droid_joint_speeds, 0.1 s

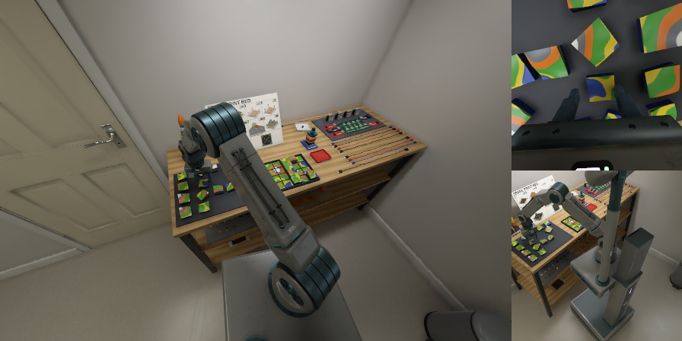R joints -31 46 -1 89 0 45 33, 555 287 48, 0 -1 -100, 4 100 -1, 55. Torso joints 566. Base. Camera 0 136 715, 64 -13 -75, -19 -98 0

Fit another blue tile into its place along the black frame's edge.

[-0.04, 0.02, -0.01, -0.04, -0.02, 0.03, 0.00, 0.50, 0.000, 0.000, 0.000, 0.00]
